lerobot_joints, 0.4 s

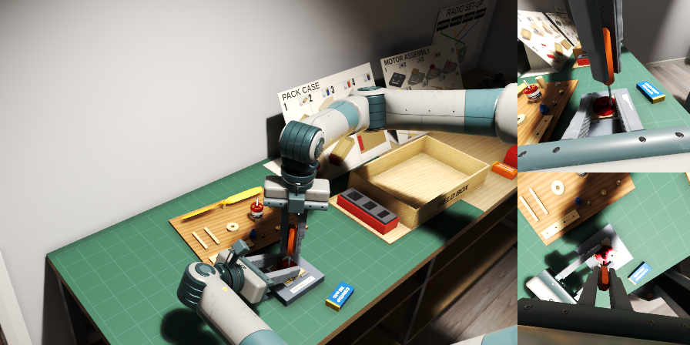R joints 68 29 -74 111 -106 101 154, 538 -98 123, -1 1 -100, -97 -25 0, 20. L joints 40 4 -37 62 -86 92 -87, 547 -112 47, -47 -80 -37, -86 51 0, 45. Torso joints 748. Base. Camera 392 681 835, 23 -80 -56, -95 -31 5
{"right_j1.pos": 68.2, "right_j2.pos": 28.7, "right_j3.pos": -74.0, "right_j4.pos": 111.0, "right_j5.pos": -105.9, "right_j6.pos": 100.8, "right_j7.pos": 153.9, "right_grip.pos": 15, "left_j1.pos": 39.9, "left_j2.pos": 3.9, "left_j3.pos": -36.5, "left_j4.pos": 62.2, "left_j5.pos": -86.3, "left_j6.pos": 92.3, "left_j7.pos": -86.8, "left_grip.pos": 35, "t1.pos": 747.8, "forward.pos": 0.0, "left.pos": 0.0, "turn_left.pos": 0.0}

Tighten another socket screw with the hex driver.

{"right_j1.pos": 69.9, "right_j2.pos": 28.9, "right_j3.pos": -75.2, "right_j4.pos": 111.3, "right_j5.pos": -104.7, "right_j6.pos": 100.5, "right_j7.pos": 138.5, "right_grip.pos": 0, "left_j1.pos": 39.9, "left_j2.pos": 3.9, "left_j3.pos": -36.6, "left_j4.pos": 62.2, "left_j5.pos": -86.6, "left_j6.pos": 92.3, "left_j7.pos": -86.6, "left_grip.pos": 35, "t1.pos": 747.6, "forward.pos": 0.0, "left.pos": 0.0, "turn_left.pos": 0.0}
